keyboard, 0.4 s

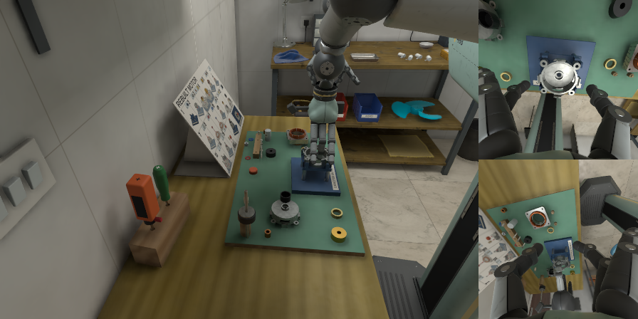R 274 379 969, -5 98 -17, 97 0 -25, 48, tips 0 -34 145, 23 100 132, 0 32 146, -23 100 132. L 213 477 739, 0 100 0, 12 0 99, 93, tips 0 56 145, 23 -99 132, 0 -54 147, -23 -100 131. Base. Camera 1459, -2 58 82, 100 4 0

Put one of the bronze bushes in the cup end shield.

L> a30 r8 s43 q5 x27 thumb 0 -11 0 middle 0 14 0 ring 0 1 1
